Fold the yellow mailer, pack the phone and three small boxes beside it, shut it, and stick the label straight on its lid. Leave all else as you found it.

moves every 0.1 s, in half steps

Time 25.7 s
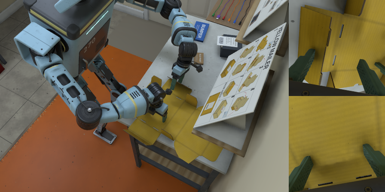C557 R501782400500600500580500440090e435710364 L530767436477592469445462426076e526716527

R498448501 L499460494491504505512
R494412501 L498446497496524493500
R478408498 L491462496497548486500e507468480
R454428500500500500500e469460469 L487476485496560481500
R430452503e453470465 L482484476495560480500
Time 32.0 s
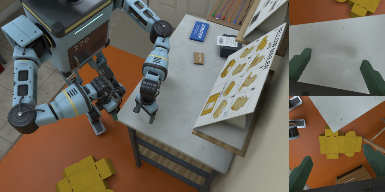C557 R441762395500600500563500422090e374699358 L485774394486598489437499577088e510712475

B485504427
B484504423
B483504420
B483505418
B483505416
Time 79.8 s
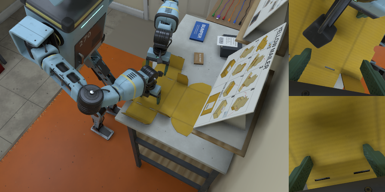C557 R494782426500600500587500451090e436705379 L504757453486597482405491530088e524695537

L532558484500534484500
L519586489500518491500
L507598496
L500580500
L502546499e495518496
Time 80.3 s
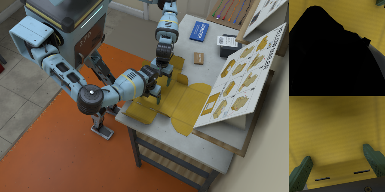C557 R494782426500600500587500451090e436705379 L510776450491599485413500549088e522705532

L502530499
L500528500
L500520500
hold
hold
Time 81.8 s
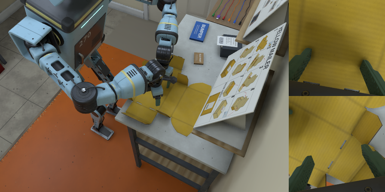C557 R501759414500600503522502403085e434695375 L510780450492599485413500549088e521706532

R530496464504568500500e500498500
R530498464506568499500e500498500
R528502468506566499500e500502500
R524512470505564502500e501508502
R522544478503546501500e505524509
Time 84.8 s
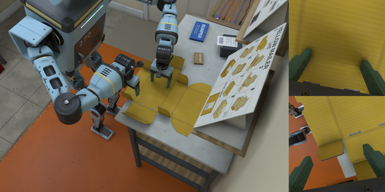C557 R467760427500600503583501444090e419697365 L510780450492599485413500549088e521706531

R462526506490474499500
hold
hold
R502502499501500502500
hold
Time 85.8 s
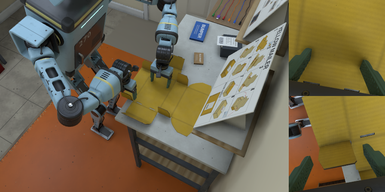C557 R463773427499600500587501451090e418703366 L510780450492599485413500549088e521706532

R511538496
R519510489
R522488485e503484498
R520476486e502478496
R523470484e502478496
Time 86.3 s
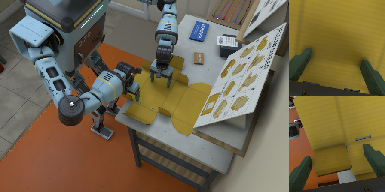C557 R467773425499600500587501451091e419703366 L510780450492599485412500548088e521706531

R526470481
R529474482
R532476480
R537482479
R537486479 L497522502500504500500
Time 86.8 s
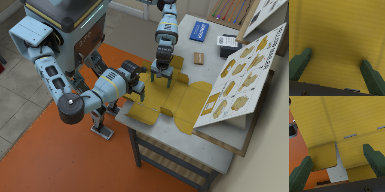C557 R473767421499600500587501451090e421699366 L510780450492598485412500548088e521706531

R533490481
R533492481
R533498481
R533502481500500500496
R529506486
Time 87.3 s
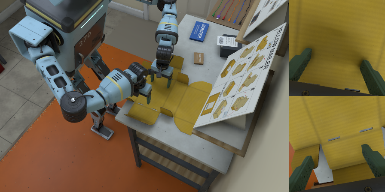C557 R482765416499600500587501451086e423699368 L510780449492598485412500548088e521706532

R525510491
R521514493501500502500
R519514494 L496516505
R511508496 L496490505
L498458504
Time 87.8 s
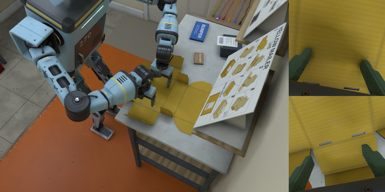C557 R487768414498600500587502451086e426700370 L510779450492599485413500549088e521706532

L499428498
L497422499500502500495e509456504
L485422494e508454498
Re502494499 L467426491501500502495
L440454495501500502495
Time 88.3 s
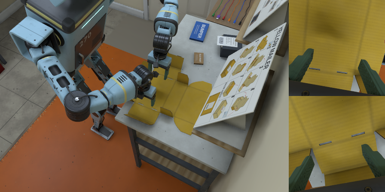C557 R487768414498600500587502451086e426700369 L505758449492598485413500549078e523695532

L418488501500500500495
R498504501501500502500 L405510503500500500495
R500502500 L410514503500500500495
L446508503501500502495
L482504501501500502495
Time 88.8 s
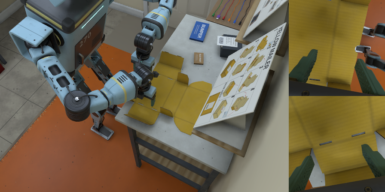C557 R487768414498600501587502451086e426699369 L486759449492599485413500549066e522696527

L498502501500500500495
L500502500500500500495
L500500500500500500495
L500500500500500500495
L500502500500500500495
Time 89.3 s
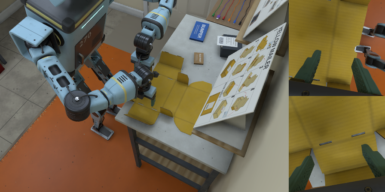C557 R487768414498600501587502451086e426699369 L486759449492599485413501549053e522696527

L500502500501500502494
R499502498500500500504 L503502498501500502540
R494502485 L531506478500498500540e498496492
R488500467500498500500 L566514451500496500540e494500478
R481500462499496498500 L582530438500496500529e488514467
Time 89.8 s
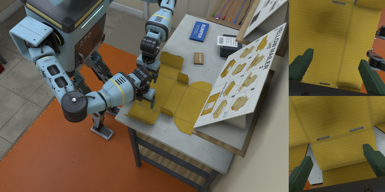C557 R485768411498600500587502451090e424699368 L493761444492598485412500548081e521696524

R474504466499496498500 L577550441500496500500e485528465
R467506486499496498500 L551574460497496499500e483540470
R461510508500496500500 L524598482497494499500e482552480
R461508520500496500500 L507582496
R463508523499496498500 L502546499
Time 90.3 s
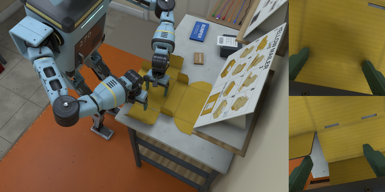C557 R477769409499600500589501455090e416699364 L504779435492598484410499545096e517706518

R477508532 L500526500
R497506543 L498528501
R511506551501500502500 L498530501
R512504550
R492502527
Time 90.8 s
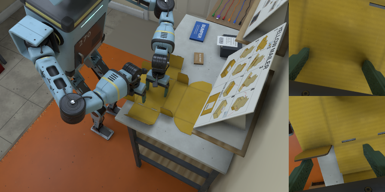C557 R475771421499600500590501456090e421701367 L504780435492598484410500544096e517707518

R469500502
R456504491
R456510500 L498530501
R473522513
R495532519
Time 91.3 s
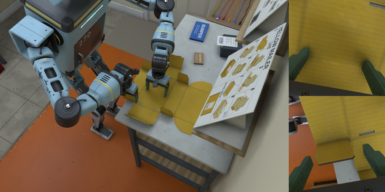C557 R465774423499600500590500456090e416703365 L504780435492598484410500544096e517707518

R506524515
R505510504e508500502
Re503492498
hold
hold
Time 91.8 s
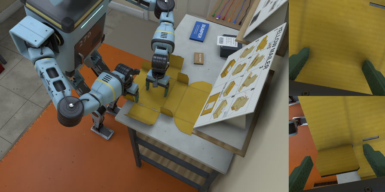C557 R465776425499600500590500456090e418704366 L504780435492598484410500544096e517707518

R510500494
R519500489
R521492488
R516480488
R518474487
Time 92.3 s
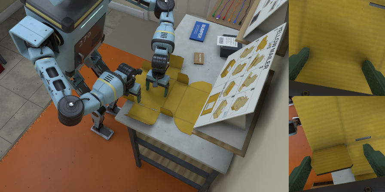C557 R468773423499600500590501456091e419703366 L504780435492598484410500544096e517707518

R522474485
R527478482
R531480482
R533482481
R535484480
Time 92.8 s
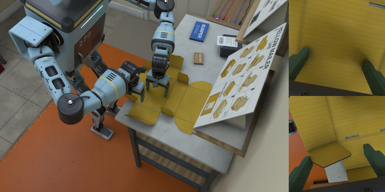C557 R473767420498600501590502456091e420700366 L505780435492598484410500544096e517707518

R537488479
R537494479
R537498479
R537500479
R538506478
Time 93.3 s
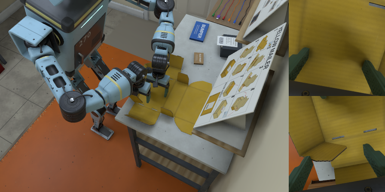C557 R480764417498600501590502456091e423698367 L505780435492598484410500544096e517707518

R537510479498502497495
R532516484
R527522487499500498500
R524526489
R520528491499500498500e509506508
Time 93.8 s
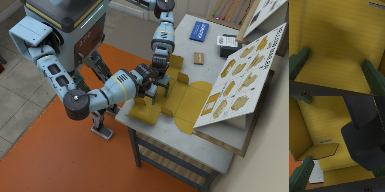C557 R488765414497600501590503456086e426699370 L505780435492598484410500544096e517707518

R513528495
hold
hold
hold
L498496501
L498464501503500501500
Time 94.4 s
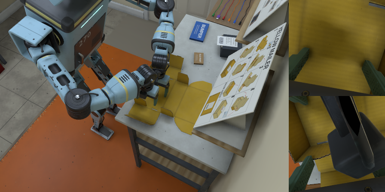C557 R490765413497600502590503456085e428698370 L505780435492598484410500544096e517707518

L502432499
L500416500500500500495e513452506
L495418503e511450507
L483424507500500500495
L458454515
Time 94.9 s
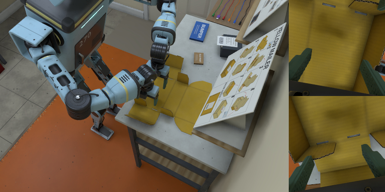C557 R490765413497600502590503456085e427698370 L504762436492598484410500544087e520696520

L431490525501500502495
L418510530
L423512530500500500495e501504502
L451510519e499500498
L482504505501500502495
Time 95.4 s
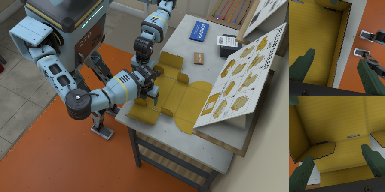C557 R490765413497600502590503456085e427698370 L485759443493598484410501544077e520696521

L500502500501500502500
L502504499501500502495
hold
L499502498500500500495
hold
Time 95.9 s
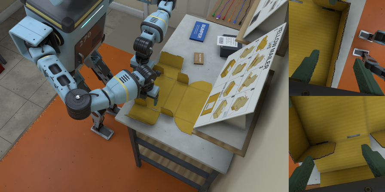C557 R490765413497600502590503456085e427698370 L485759443492598484410500544062e520696521

L500502500500500500495
hold
L502500499500500500495
hold
L502516499500500500492
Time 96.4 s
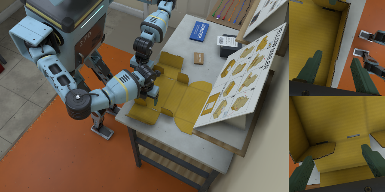C557 R490765413497600502590503456085e427698370 L485759443492598484410500544052e520696521

L499556498
L501580497500500500492
L502566496
L505538497500500500492
L503516498
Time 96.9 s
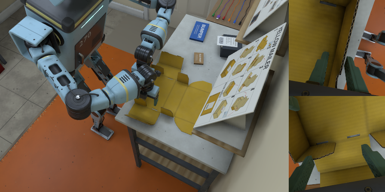C557 R490765413497600502590503456085e427698370 L486774442492598484410500544028e519704520

L500504500500500500492
L500500500
R496508500 L500502500500500500492
R496478500
R508458493499500498504 L502502499500500500495
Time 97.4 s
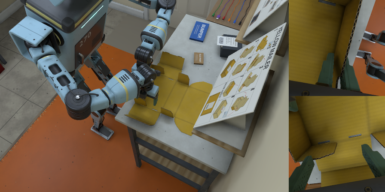C557 R489765413497600501590504456086e427698370 L486774442492598484410500544013e518705520

R541468479498500497500 L502506499
R567494469 L501514502500500500497
R577508466 L501518502
R576510464e540498535 L499520503
R578510463499498498500 Le498504497
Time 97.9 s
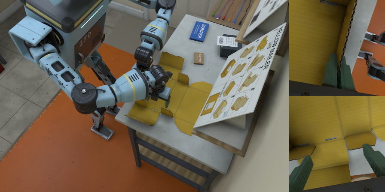C557 R503760407498600501590502456090e435696376 L486775442493598484410501544003e518705520

R566508467 L499522503501500502497
R536504482
R510504494
hold
hold
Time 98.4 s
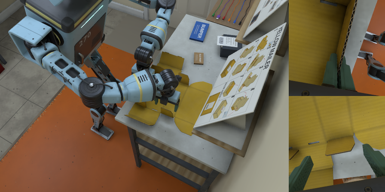C557 R514761401499600500590501457090e440696382 L486775442493598483410501544003e518704520

hold
hold
R503502498
R505502497
hold
hold
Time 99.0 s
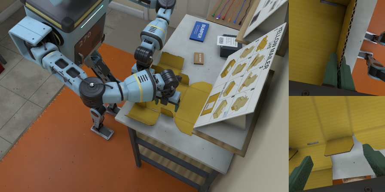C557 R514761401499600500590501457090e441696382 L486775442493598483410501544003e518704520

R501530497
R500558496502502499500
R499572494
R499564494
R492542502499500498500
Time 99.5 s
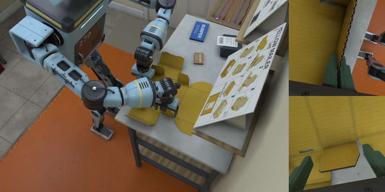C557 R513776400500600500590501456090e440703383 L486775442493598483410501544003e518704520

R485516506
R482504508
R482504508
R480494509
R477480508e490482483
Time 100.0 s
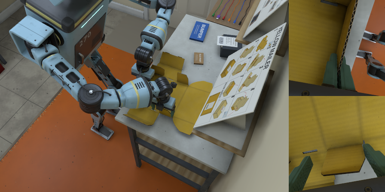C557 R510775402502600499590498456091e437704380 L485775442492598484411500545003e518704520

R475474509
R472476511
R469480515
R468484516
R466488517
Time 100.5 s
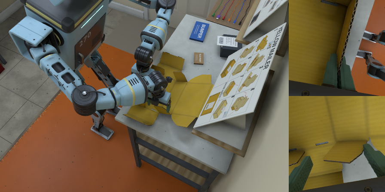C557 R504767404503600499590497456091e433699375 L485775442492598484411500545003e519704520

R463490516
R461496517
R461500517
R462506519
R463510516502500508495
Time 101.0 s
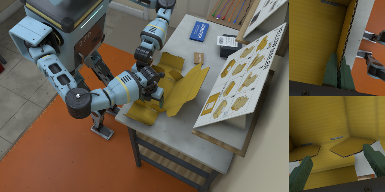C557 R496764409503600499590497456090e428697371 L485775442492598484411501545003e519704520

R469518515
R476524514
R477528513505500509500
R479530512505500509492
R487530505503498510500
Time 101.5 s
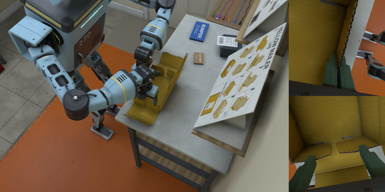C557 R490765412502600500589498455077e426698369 L485775442493598484411501545003e518704520

R496524500502498508495
hold
R499522498504500507492
hold
R504518495500500504497
